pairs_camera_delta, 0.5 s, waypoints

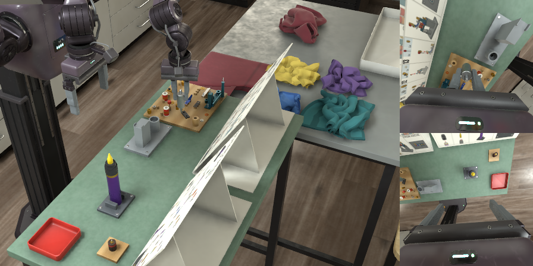R -272 -90 1243, -1 77 63, -44 57 -69, 110. L -60 -117 1586, 0 77 64, -100 -7 7, 23. Base. Camera 1047, 0 -77 -63

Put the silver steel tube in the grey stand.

R: position x=+0 y=+0 z=+0 | L: position x=-82 y=+9 z=-15 rotation rx=+0.1 ry=-0.1 rz=+0.1 grip=-10 | base forward=+0 left=+0 turn_left=+0.0
